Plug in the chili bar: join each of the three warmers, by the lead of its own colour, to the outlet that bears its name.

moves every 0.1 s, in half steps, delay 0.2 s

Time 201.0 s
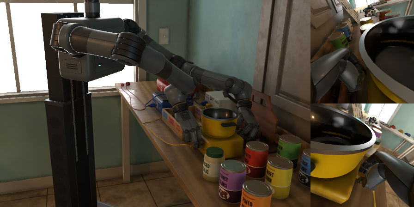C518 R548633530524597505521500402014t514532622i525562624m506563625r486543556e486537497 L593633539465593486447493584000t523458581i523457622m506456575r487460567e533576627

Rt500499500i500501500m500501500 L504472500i500503498
Rt500499500i500502500m500501500 L508460503i500505498
Rt500494500i501505500m500505500r500499502 L510450504t500499500i500501499
Rt502493500i501507500m500506499r500499505 L512438504i500499500
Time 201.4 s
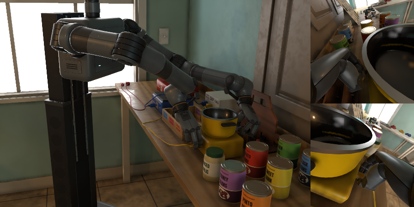C518 R548633531524597505522500402020t514529623i525565624m506566625r486543556e486537497 L594626539465593485447493584000t523458581i523456622m506456575r487460567e534574628

Rt502495500i500504500r500499505 L512428502i500498500
Rt502499501m500501500r500499505 L510416502t500498499i500498501
R497498499i500499500m500499500r500499505 L505410502
R497494499r500499504 L503404501
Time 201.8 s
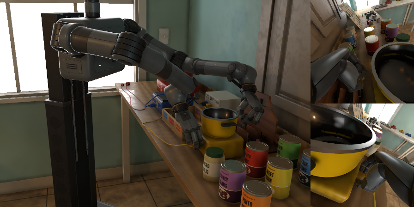C518 R548633531524597505522500402031t516523623i526570624m506571624r487542562e486537497 L596612540465593485447493584000t523458581i523455623m506456575r487460567e536570630

R495488498m500499500r500499503 L500402500e518460508
R488476496 L503410501
R481466495 L503424501
R474460494r500500501 L500444500
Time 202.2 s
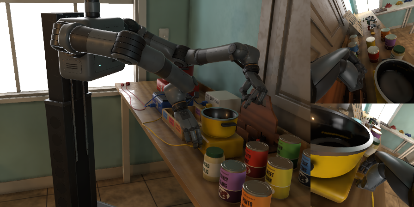C518 R547630530524597505522499402029t516524624i526569624m506569625r487540566e485535496 L597592540465593485446493584000t523456581i523453624m506456575r487460567e540562631

R472458495 L500464500
R476466495 L500486500
R483476496
R490488498 L500500500
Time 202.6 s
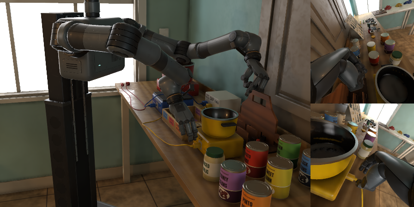C518 R541622529524597505522499402029t516524624i526569624m506569625r487540567e482529491 L597584540465593485447493584000t523456581i523453624m506456575r487460567e541559631

hold
hold
R492494506 L500488500
R479486513 L500472500
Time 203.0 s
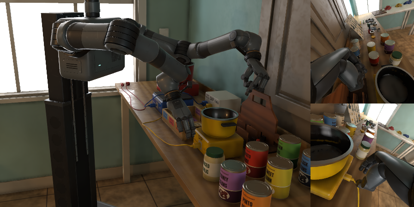C518 R540621529524597505522499402029t516524624i526569624m506569625r487540567e481527490 L597584540465593485447493584000t523456581i523453624m506456575r487460567e541559631

R463472520 L498456501
R449462528 L498450501
R440458534 L498454501
R442460533 L500466500
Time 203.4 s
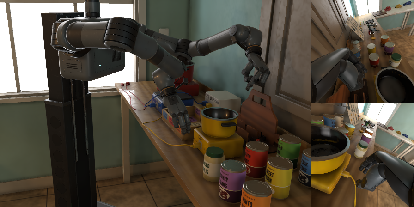C518 R533615533524597505522500402029t516524624i526569624m506569625r487540567e480524490 L597576540465593485446493584000t523456581i523453624m506456575r487460567e542555630

R459470526 L500484500
R475480517 L500494500
R488492507
R496498502
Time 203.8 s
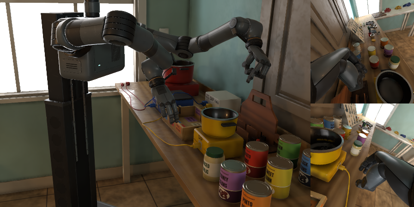C518 R523608539524597505522499402029t516524624i526569624m506569625r487540567e480520490 L597571540465593485447493584000t523456581i523453624m506456575r487460567e543553630

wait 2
B500500502
B500500509
B500500519
B500500530
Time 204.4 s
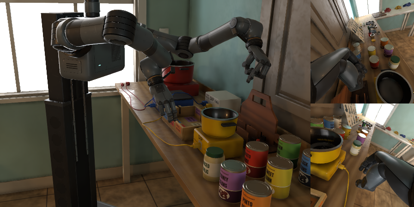C518 R523608539524597505522500403029t516524624i526569624m506569625r487540567e480520490 L597571541465593485446493584000t523456581i523453624m506456575r487460567e543553631

L502500506 B500500539
B500500547
R502500504 B500500554
L499500503 B500500561
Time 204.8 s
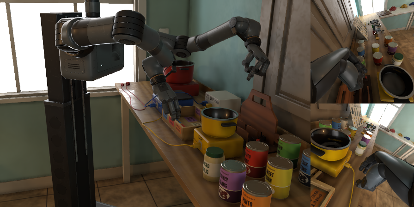C518 R528608548523597507531500405029t516524624i526569624m506569625r487540567e491520497 L602571556467593482439493579000t523456581i523453624m506456575r487460567e538553643

B500500567
B500500573
R499498503500498500500 L499498503 B500500577
B500500581
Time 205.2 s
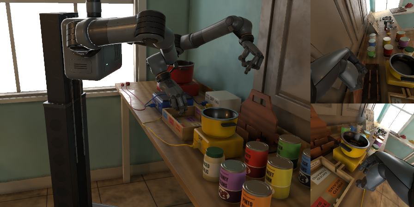C518 R535608568521597511548500412029t516524624i526569624m506569625r487540567e510520511 L606571589471593476425493566000t523456581i523453624m506456575r487460567e527553663

B500500582
L498500501 B500500583
B500500582
B500500582
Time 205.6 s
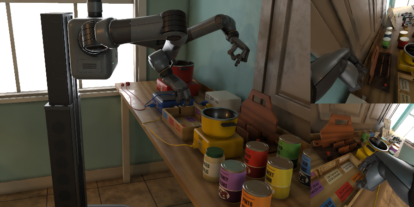C518 R539608597517597517570500429029t516524624i526569624m506569625r487540567e527520533 L601571637478593469410493544000t523456581i523453624m506456575r487460567e508553685

B500500578
B500500574
R499500498 L499498498 B500500569
B500500563
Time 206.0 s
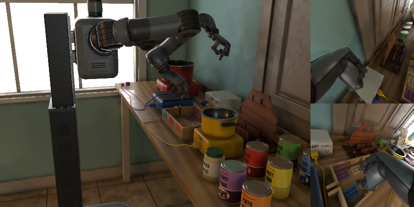C518 R536608620513597520584500445029t516524624i526569624m506569625r487540567e539520557 L589571672485593465403493524000t523456581i523453624m506456575r487460567e485553701

B500500556
L501500497 B500500548
B500500540
R501500497 L503500497 B500500530
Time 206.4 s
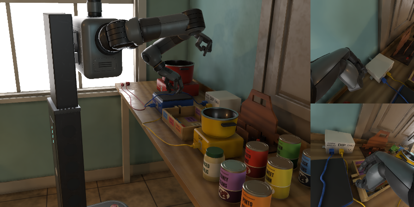C518 R529608639510597522592500461029t516524624i526569624m506569625r487540567e544520577 L572571700492593463400493506000t523456581i523453624m506456575r487460567e466553709

B500500521
R501500497500502500500 B500500511
R501500497 L502498495
R501500497
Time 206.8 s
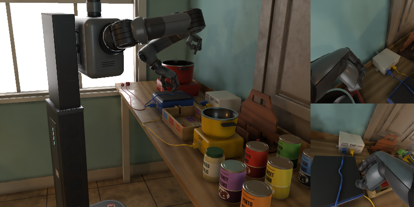C518 R525608647508597523595499469029t516524624i526569624m506569625r487540567e545520585 L563571712495593462400493497000t523456581i523453624m506456575r487460567e458553711

hold
hold
hold
hold
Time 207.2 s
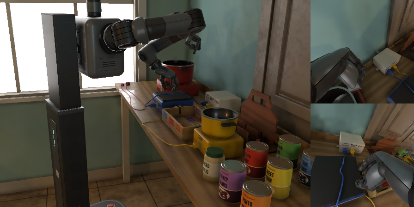C518 R526608647508597523595500469029t516524624i526569624m506569625r487540567e545520585 L563571711495593463400493497000t523456581i523453624m506456575r487460567e458553711

Lt500499501i500498501
Lt499501515i501489503m500499509
Lt497517536i503468505m500492529
Lt493545540i505450500m500465545
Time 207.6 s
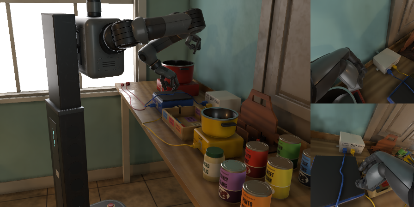C518 R526608647508597523595500468029t516524624i526569624m506569625r487540567e545520585 L563571711495593463400493497000t523456581i524452624m506456576r487460567e458553711

Lt495550527i505452496m500445538
Lt497539508m500451519
Lt500520499m500472504
Lt500509498m500485500
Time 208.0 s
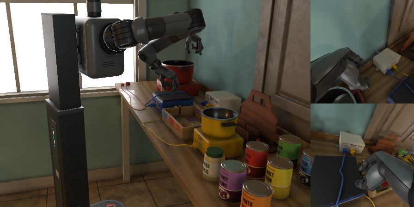C518 R526608647508597523595500468029t516524624i526569624m506569625r487540567e545520585 L563571711495593463400493497073t517500624i528404626m506416624r487460567e458553711

hold
hold
R507500506498494501500t500506500i500496500m500495500 L497500497500508500500t500495502i500503500m500507500
R517500515496484502500 L491500493500518500500t500489502i499508500m500512500
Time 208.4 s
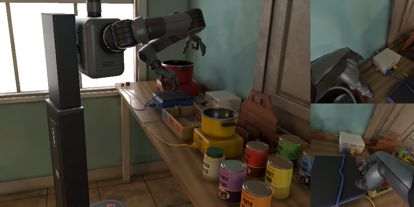C518 R526608647508597523595500469029t516524624i526569624m506569625r487540567e545520585 L563571711495593463400493497096t517513622i529398625m506394625r487460567e458553711

R536500528493470503500i500496500m500495500 L481498491502530499500t500489502i499509500
R549502540489458505500t500505500i500496500m500495500 L472500490502544499500t500489501i499507499m500511500
R558502550487448505500t500505500i500496500m500495500 L462500492502554499500t500493500i499507499m500511500
R564502555485444506500t500505500i500496500m500495500 L454500493501560497500i499509500m500512500
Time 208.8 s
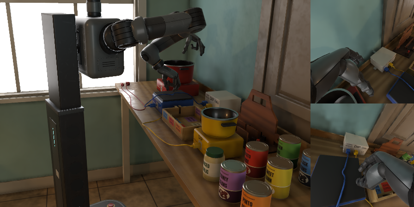C518 R531609651503598519599500484018t517530624i525565624m506564625r487540567e546518582 L560571710489593465401494514080t517503624i528408626m506405625r487460567e459552710

R566502559486440508500t500505500i500496500m500495500 L450498495501562497500t500496498i499510499m500512499
R566502559486440508500t500505500i500496500m500495500 L448500496502564499500t500492499i499510499m500512499
R566502559485440506500t500505500i500496500m500495500 L448500494502564499500t500490500i499511500m500511500
R565502557485440506500t500505500i500496500m500495500 L445500493502564499500t500488500i500505500m500505500
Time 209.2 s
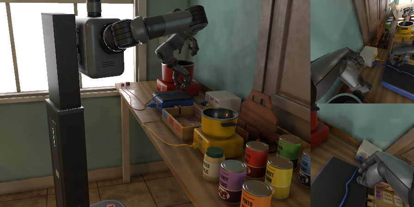C518 R544609663492599507596506526007t517535624i525560624m506558625r487540567e547518578 L549571709476593473417495556060t517495624i527418625m506420624r487460567e462548709

R559504553488444507500t500505500i500495500m500496500 L445498493502564499500t500489500i500505500m500504500e502474504
R551502548492452506500i500495500 L445500493500564500500t500499500i500501500m500501500e496462510
R536502535493464505500i500498500 L443500493500564500500t500498500i500505500m500504500r500500499e493460514
R523500523497478503500t502513495i500494498m500493497r500500499 L443500493499564498500i500502500m500501500r500500499e486464514
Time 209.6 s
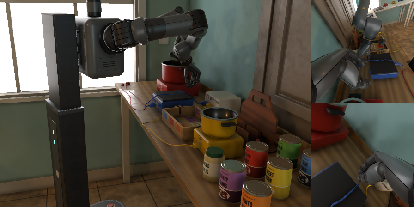C518 R558610674488599492577514562000t517541624i524555625m506552625r487540567e547524581 L538571708468594488452495588039t517482624i526427625m506428624r487460567e462544710

R509500511498490501500t503522491i499490496m500489495r500500497 L445498493499564498500t500495500r500501500e485454515
R501500502500496500500t504528487i499487494m500487493e500504504 L445500493500562500500t500497500i500501500m500501500r500500501e483438516
Rt503522490i499489495m500490494r500500497e499498498 L444500495500562500500t500490498i500505499m500504499r500500498e478432514
Rt502513494i499493497m500495497r500500497 L444500495500562500500t500498500i500501500m500499500r500499500e478432509
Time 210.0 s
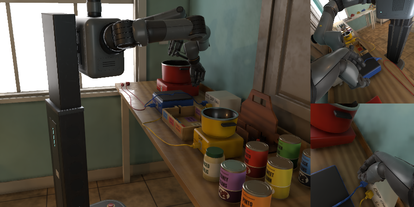C518 R562610678488598487567518572000t517544623i524553625m506550624r487540565e547527583 L526571707468595503498496600035t517481624i526429625m506429624r487460567e459534714

R500500500t501508496i500496498m500497498r500500497 L445500493498564501500i500498500e478438505
Rt501504497i500498499m500499499r500500497 L446502490498564501500r500500501e477444503
Rt500500499i500499500m500501500r500500497 L452502483497562499500e479452502
Ri500499500 L458500477499562498500e484452498
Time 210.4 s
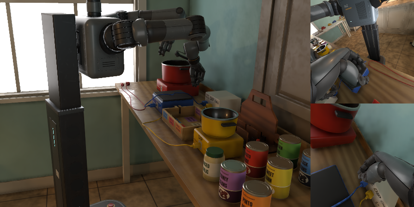C518 R562610678488598487567517572000t516544623i524554624m506550624r487541561e547527583 L515571707473595516543496590031t517477624i526430624m506429624r487459566e454520715

Ri500499500r500501498 L465498467500564500500e494446490
Rr500501500 L471500462498564501500e499444483
Rr500501501 L475500461498562501500e501440478
Rr500500502 L476500463498562501500e499436472
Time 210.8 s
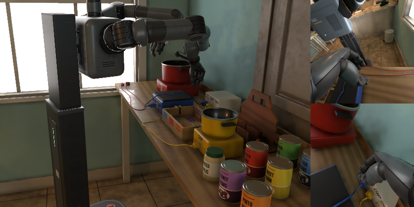C518 R562610678488598487567517572000t517543622i524554625m506551624r487541559e547527583 L507571702484595526580497560033t517478624i526429624m506429624r487460567e452509714

L474500463498562501500e497438471
L474502463496562502500e492458482
Rm500499500r500500501 L477508462496562502500e494480492
L480520458498562501500e498492496
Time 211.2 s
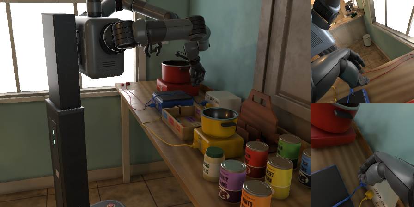C518 R562610678488598487567517572000t517543622i524554625m506551624r487541560e547527583 L502571694497596529598498518033t517478624i526429624m506429624r487460567e451497709

L486542452498560501500e514506496
L491562447498558501500e527514493
Rt500503499i500498499 L496580443498556501500
L499588442498558501500
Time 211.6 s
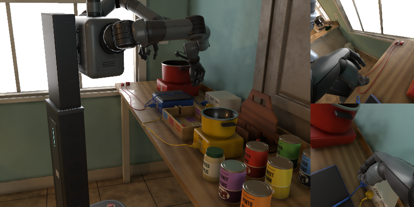C518 R562610678488598487567517572000t517542622i524554625m506551624r487541561e547527583 L499578684509596526596499472033t517478624i526429624m506429624r487460567e454498707

L500594439496560502500
L501594441496560502500e557542472
L499592442498560501500
L499590442500558500500
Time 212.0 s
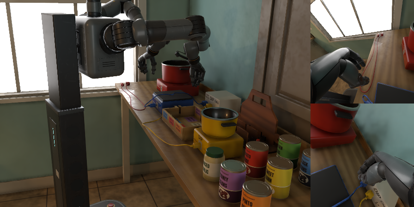C518 R562610678488598487567517572000t517543622i524554624m506551624r487541561e547527583 L499597671517597519575500434033t517478624i526429624m506429624r487460567e466507702

L501584445498552501500
L502574454498544501500
L501554467500532500500
L500534480500522500500
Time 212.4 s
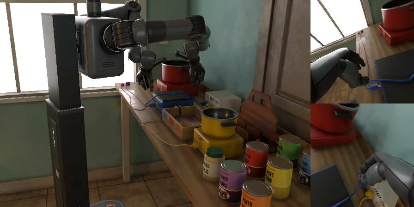C518 R562610678488598487567517572000t517543622i524554624m506551624r487541561e547527583 L499616659522597510542500409033t517478624i526429624m506429624r487460567e477517694

L501516491
hold
hold
hold
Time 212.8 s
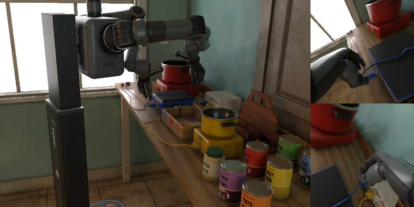C518 R562610678488598487567517572000t517543622i524554624m506551624r487541561e547527583 L499623655523597507529501404033t517478624i526429624m506429624r487460567e479520691

hold
R500506500 L503504501
R499516498 L505510502
R497532499 L509520505499500498500
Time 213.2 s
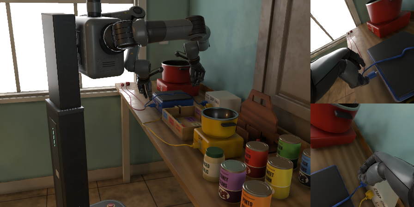C518 R562611678488598487567517572000t517543622i524554624m506551624r487541561e547527583 L500623655523597507529500404033t517478624i526429624m506429624r487460567e479520691

R498544501 L511528506
R498554501 L509532505
R499560498 L506534504
R497558499 L503530501
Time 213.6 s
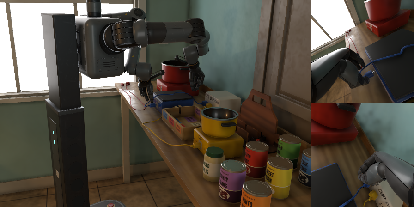C518 R562619678488598487567518572000t517543622i524554624m506551624r487541561e546532585 L502628656523597507529500404033t517478624i526429624m506429624r487460567e480524691

R497552499t500503500 L500526500
R495546498 L500518500
R497540497 L500512500
R497532499 Lm500500501
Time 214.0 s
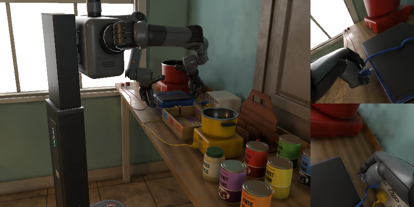C518 R561631677488598487567518572000t516543623i524554624m506551625r487541561e545538587 L502634656523597507529500404033t517478624i526429624m506429624r487460567e481528689

R497526499
R496518502
R498510501
hold
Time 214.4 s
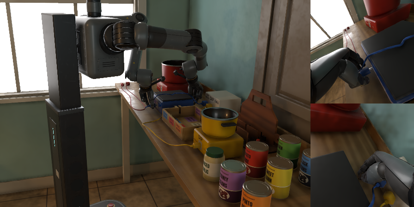C518 R560637677488598487567517572000t517543623i524554624m506551625r487541561e545541588 L502635656524597507529500404033t517478624i526429624m506429625r487460567e481528689

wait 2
Lt500494500i500504500m500506500
R500500500
Li500504500m500506499
Lt499500500i500504500m500507499
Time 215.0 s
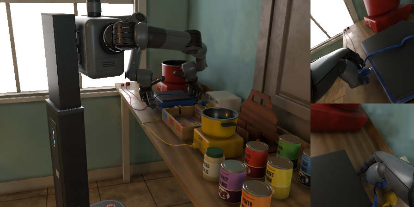C518 R560637677488598487567517572000t517543623i524554624m506551625r487541561e544542588 L502635656524597507529500404026t517474624i525431624m506432625r487460567e481528689

Li500504500
Li500504500m500506499
Li500504500m500502499
Li500504500
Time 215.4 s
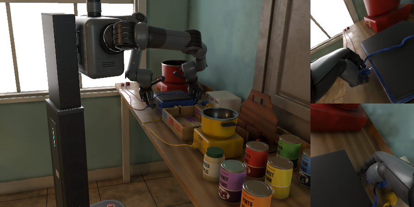C518 R560637677488598487567517572000t517543623i524554624m506551625r487541561e544542588 L502635656524597507529500404023t516475624i525435624m506435625r487460567e481528689

Li500504500
Li500505500
Lt501487497i500505498m500507497
Lt504465487i499515493m500517492r500500498
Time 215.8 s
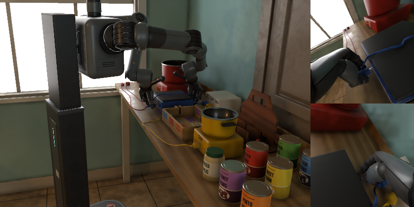C518 R560637677488598487567517572000t517543623i524554624m506551625r487541561e544542588 L502635656524597507529500404021t516475624i525440625m506435625r487460567e481528689

Rt500502499 Lt508449472i498525487m500526486r500500497
Lt509447467i498528486m500527485
Lr500500497
Lt509448467m500526486r500500497
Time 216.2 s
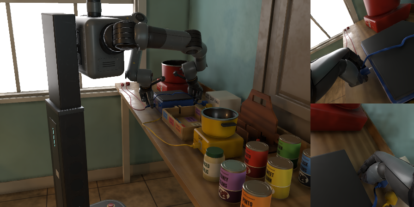C518 R560637677488598487567517572000t517543623i524554624m506551625r487541561e544542588 L502635656524597507529500404015t516471623i525440624m506438623r487459564e481528689

Li498530485
Lt510448467m500525487r500500497
Li497531485
hold
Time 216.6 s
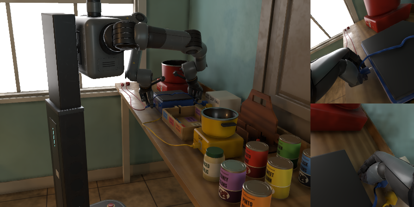C518 R560637677488598487567517572000t517543623i524554624m506551625r487541561e544542588 L502635656524597507530500404013t516470623i525439625m506441623r487459560e481528689

Lt510447466i497532485m500526486r500499498
hold
L502500499498500501500i497533484m500526485r500499498
R497500497 L504502500498498501500t510446465i497534483m500527484r500499498
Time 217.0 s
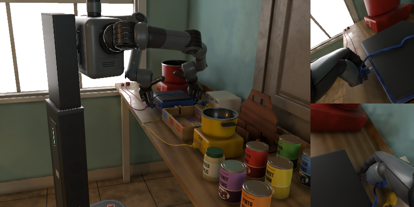C518 R560637677488598487567517572000t517543623i524554624m506551625r487541561e544542588 L502634656524597507530500405013t516469623i525439626m506441624r487459558e481528689

R494500496 L507502501499494503500
R495500498 L512500502499492503500
R495502498 L513502501499492503500
R493502499 L516502502500494500500
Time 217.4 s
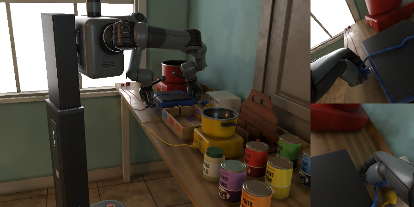C518 R559637677488599488567517572000t517543623i524554624m506551625r487541561e545541588 L502634656522597507534500406013t515469623i525439626m506441624r486458556e481529690

R495502498 L519502503500494500500
R493502499t500502499 L521502504500492500500
R490502498 L521500504496492500500
R488502498 L523498508479494496500
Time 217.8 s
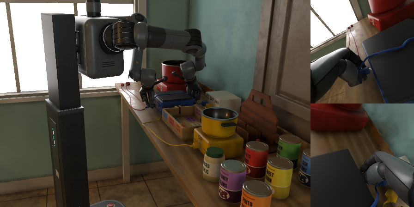C518 R558637677488598487567518572000t516544623i524555625m506551625r487541561e545541588 L503635656519598508539500408012t513469623i525439626m506441624r486458556e481530690

R486502497 L524498510472496495500
R486502497m500499499 L516498506487504499500
R483502496t501500499 L512498504510510502500
L513502501532512504500
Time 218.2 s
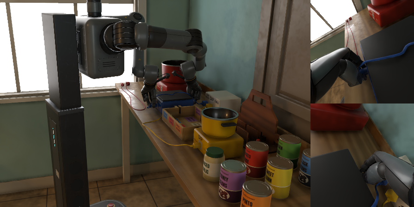C518 R558637676487598487567519572000t516545622i524555625m506552625r487541561e545541588 L505634657520598495541488410012t513469623i525439626m506440625r486458556e477528696

R481502495 L514504498541508505500
R479502496 L514504498535500501500
R475504497t501498500m500498500 L514506498518492497500
R472506496 L515504500492486490500
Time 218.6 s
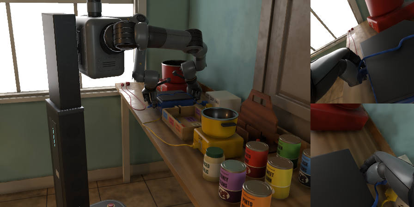C518 R559637676486598487567519571000t515546622i524555625m506553625r487541561e545541587 L506635657517597518538510408012t513468623i525439626m506440625r486458556e484531685

R468506496m500498499 L513502501471484488500
Rm500498499 L514500503461484490500i497535482m500529482r500499500
R466510497t503497499 L513498505465490493500
Rm500498499 L512496504483500501500
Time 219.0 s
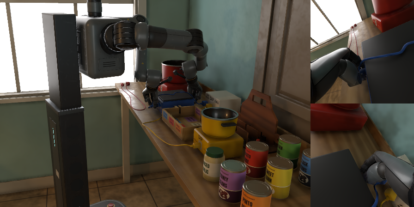C518 R559636676485598487567520571000t515547622i524556625m506554626r487541561e545540587 L507635657520598505549495413012t511468622i525439626m506439625r486457556e480530692

Rt503496499 L512494504505510507500
R464510498t503495500m500499500 L512496502528516510500
L514498503539518510500
L512498504534516503500
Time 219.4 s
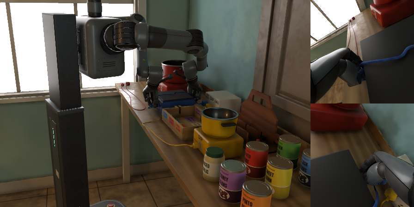C518 R559636675484598487567520572000t514547620i524555625m506554625r487541561e545541586 L506635657514599505545498411012t511468622i525439626m506439625r486457556e481530691

L511498506519512494500
L511500506495502487500
R465510499 L511498506479492485500
L513498505483492490500
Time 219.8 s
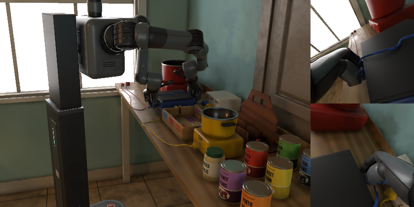C518 R559636675484598487566520572000t514548620i524555625m506555626r487541561e545541586 L506635657515598516540508409011t511467622i525439626m506439625r486457556e484532686

L512498504
L512498502499500498500
Rt504494500m500499499
hold
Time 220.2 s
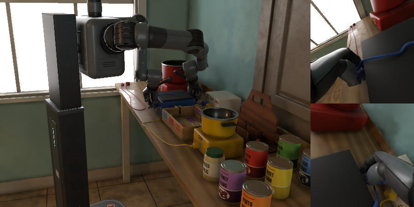C518 R559636675484598487566520572000t514548620i524555625m506555626r487541561e546541586 L506635657516598509545500411011t510467622i525439626m506439625r486457556e481531689

Rm500499500
Rt505493501
Rm500498500
Ri500497499
Rt505493502
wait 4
